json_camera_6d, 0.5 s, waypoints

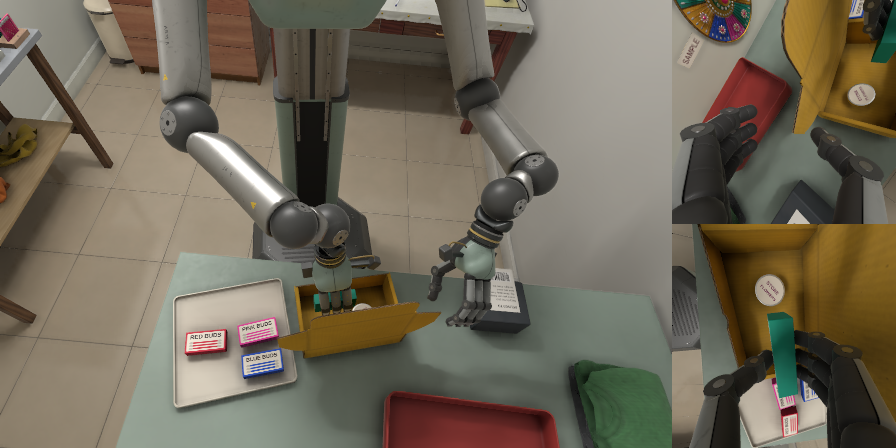R -4 162 839, 4 68 73, 16 72 -68, 18, tips 0 -20 145, 23 16 147, 0 16 147, -23 17 146. L 220 162 765, -35 89 31, -42 -44 79, 62, tips 0 41 145, 23 -39 147, 0 -39 147, -23 -39 147. Base. Camera 942, 6 -53 -84
{"right": {"position": [-0.004, 0.162, 0.839], "rotation": [0.986, -0.145, 0.078, 0.159, 0.720, -0.676], "gripper": 0.018, "thumb": [0.000, -0.020, 0.145], "index": [0.023, 0.016, 0.147], "middle": [0.000, 0.016, 0.147], "ring": [-0.023, 0.017, 0.146]}, "left": {"position": [0.220, 0.162, 0.765], "rotation": [-0.837, -0.145, -0.527, -0.422, -0.442, 0.792], "gripper": 0.062, "thumb": [0.000, 0.041, 0.145], "index": [0.023, -0.039, 0.147], "middle": [0.000, -0.039, 0.147], "ring": [-0.023, -0.039, 0.147]}, "base": [0.000, 0.000, 0.000]}

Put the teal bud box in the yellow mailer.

{"right": {"position": [-0.005, 0.192, 0.872], "rotation": [0.986, -0.145, 0.078, 0.159, 0.720, -0.676], "gripper": 0.004, "thumb": [0.000, -0.009, 0.141], "index": [0.023, 0.011, 0.145], "middle": [0.000, 0.011, 0.145], "ring": [-0.023, 0.011, 0.145]}, "left": {"position": [0.220, 0.163, 0.764], "rotation": [-0.838, -0.144, -0.526, -0.421, -0.442, 0.792], "gripper": 0.062, "thumb": [0.000, 0.041, 0.145], "index": [0.023, -0.039, 0.147], "middle": [0.000, -0.039, 0.147], "ring": [-0.023, -0.040, 0.147]}, "base": [0.000, 0.000, 0.000]}
